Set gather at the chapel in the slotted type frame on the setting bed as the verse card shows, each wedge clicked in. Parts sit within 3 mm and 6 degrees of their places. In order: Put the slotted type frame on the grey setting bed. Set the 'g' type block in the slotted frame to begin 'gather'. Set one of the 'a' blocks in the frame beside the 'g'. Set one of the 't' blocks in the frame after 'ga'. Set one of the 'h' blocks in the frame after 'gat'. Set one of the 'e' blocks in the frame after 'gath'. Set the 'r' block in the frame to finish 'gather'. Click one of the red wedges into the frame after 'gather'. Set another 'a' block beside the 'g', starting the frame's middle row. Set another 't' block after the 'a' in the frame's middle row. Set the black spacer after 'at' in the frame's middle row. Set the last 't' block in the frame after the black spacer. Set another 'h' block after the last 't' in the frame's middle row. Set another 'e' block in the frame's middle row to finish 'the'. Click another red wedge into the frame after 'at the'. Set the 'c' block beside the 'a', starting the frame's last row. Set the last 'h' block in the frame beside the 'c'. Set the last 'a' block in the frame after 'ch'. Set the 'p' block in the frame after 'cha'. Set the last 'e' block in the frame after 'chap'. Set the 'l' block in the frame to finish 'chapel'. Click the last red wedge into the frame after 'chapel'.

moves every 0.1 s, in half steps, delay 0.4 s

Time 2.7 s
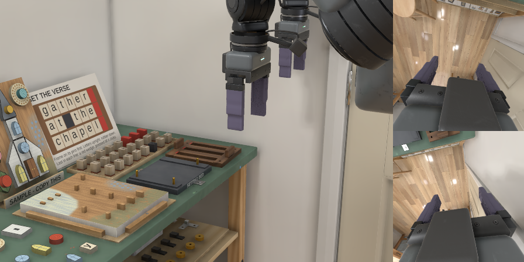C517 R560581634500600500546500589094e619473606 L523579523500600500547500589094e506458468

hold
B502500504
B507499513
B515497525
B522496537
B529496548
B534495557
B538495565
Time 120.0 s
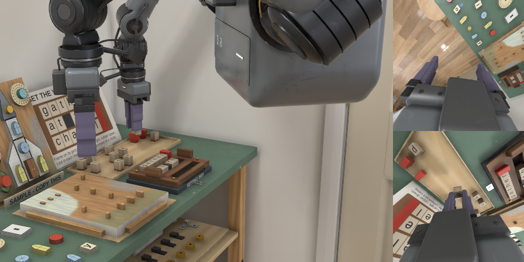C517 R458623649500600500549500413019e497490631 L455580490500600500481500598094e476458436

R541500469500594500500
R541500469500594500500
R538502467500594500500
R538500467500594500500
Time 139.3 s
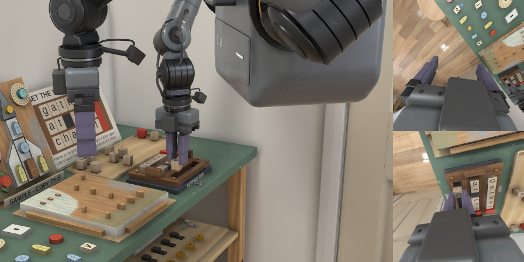C517 R488629600500600500411500546019e512495635 L455579490500600500481500598094e476458436

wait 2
R500502500
R500506500
R498508498
R498508498
R498510496
R500510496
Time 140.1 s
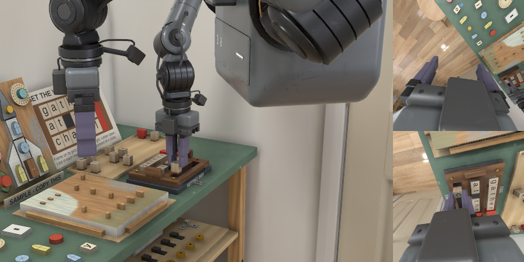C517 R488630600500600500411500546019e511496635 L455579490500600500481500598094e476458436

R498510496
R498510496
R498510496
R500510498
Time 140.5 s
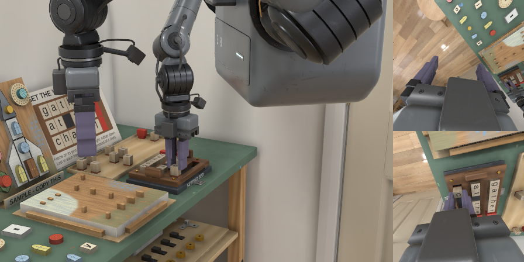C517 R488632599500600500411500546019e510498635 L455579490500600500481500598094e476458436

R500506500
R500504500
R498502500500502500511
hold
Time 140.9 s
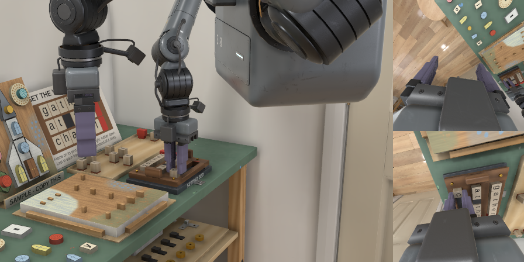C517 R488634599500600500411500546019e508501636 L455579490500600500481500598094e476458436

hold
R500500500
hold
hold
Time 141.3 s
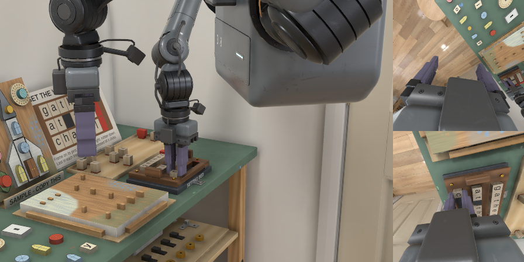C517 R488635599500600500412500547019e508502636 L455579490500600500481500598094e476458436

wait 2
R500486500
R498472500
R489466509
R474468521
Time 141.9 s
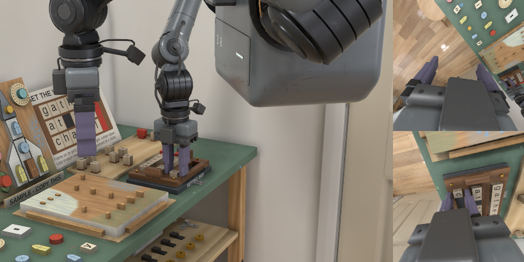C517 R488635599500600500412500547030e508502636 L455579490500600500481500598094e476458436

R451482542500502500500
R430496559500504500500
R415500568500504500500
R410500573500504500500
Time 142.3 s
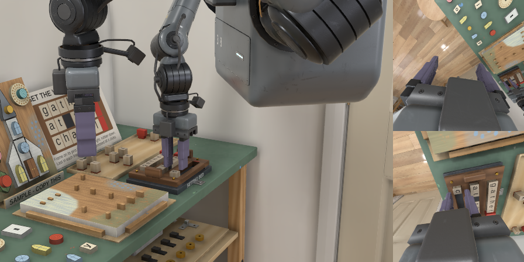C517 R487630599500600500412500547030e510498635 L455579490500600500481500598094e476458436

R408500575500506500500
R408500575500506500500
R414500571500504500500
R423502563502504500500
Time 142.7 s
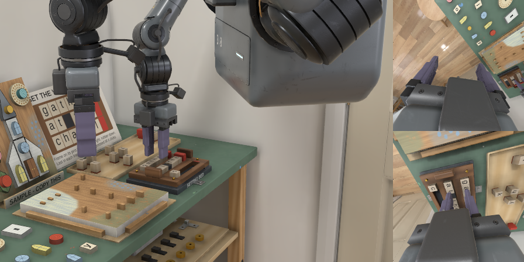C517 R472628611500600500413500549030e510498635 L455579490500600500481500598094e476458436

R445508545
R467516526
R486520514
R496520504
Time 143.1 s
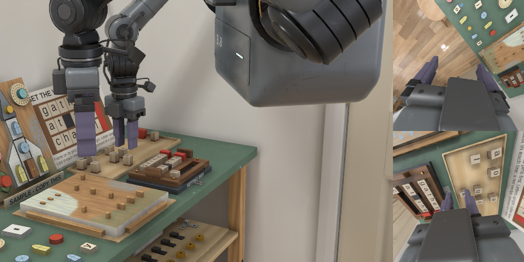C517 R452628628500600499415501552030e504505636 L455579490500600500481500598094e476458436

R500514500
R500508500
hold
hold
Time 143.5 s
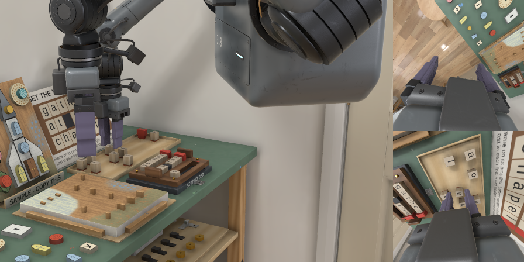C517 R444631635501600500415501553030e499512636 L455579490500600500481500598094e476458436

hold
R502506500
R502514500
R500518500
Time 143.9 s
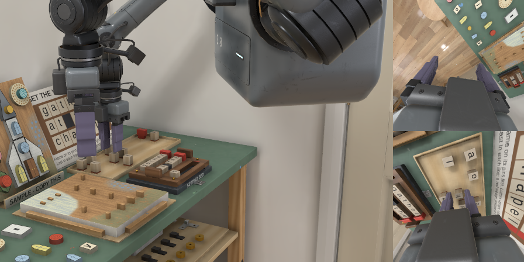C517 R444633635500600500415500553030e498513636 L455579490500600500481500598094e476458436

R500518500
R500514500498498502500
R500510500
R500504500500500500500
hold
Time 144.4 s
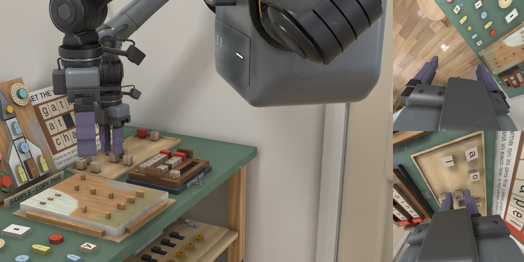C517 R444635635501600500415500553030e497514636 L455579490500600500481500598094e476458436

hold
R500500502500500500470
hold
R500502500
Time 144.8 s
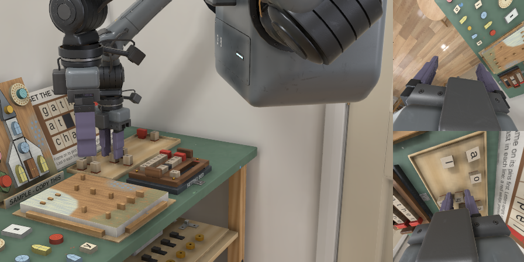C517 R444638635500600499415500553030e497515636 L455579490500600500481500598094e476458436

hold
hold
hold
hold
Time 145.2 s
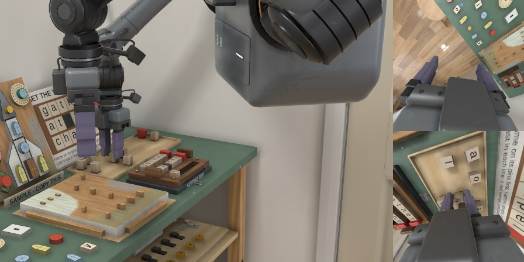C517 R444638635500600499415500553023e497515636 L455579490500600500481500598094e476458436

hold
R500486500
R500470500
R500452502
R502444498500498500500
R505450495500488500500e522478501
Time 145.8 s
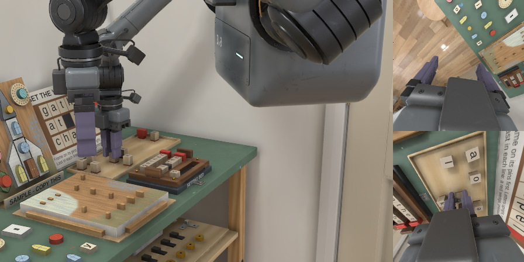C517 R444637635500600499415500553019e497515636 L455579490500600500481500598094e476458436

R513464490500472500500
R526482483500448500500
R539496475500426498500
R547500470500410500500
